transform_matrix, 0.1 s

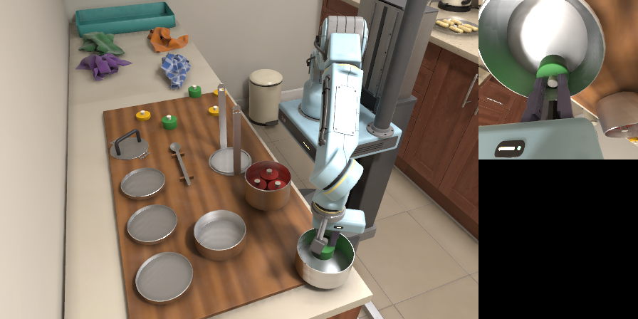R 384 549 905, 0 0 -100, 87 -50 0, 21. Base. Camera 730 971 1544, -27 -74 -62, -94 34 0
matrix: 0.496 0.868 0.002 0.384 0.868 -0.496 0.000 0.549 0.001 0.002 -1.000 0.905; gripper: 0.021
base: 0.000 0.000 0.000

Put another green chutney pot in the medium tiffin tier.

matrix: 0.496 0.869 0.002 0.385 0.869 -0.496 0.000 0.547 0.001 0.002 -1.000 0.923
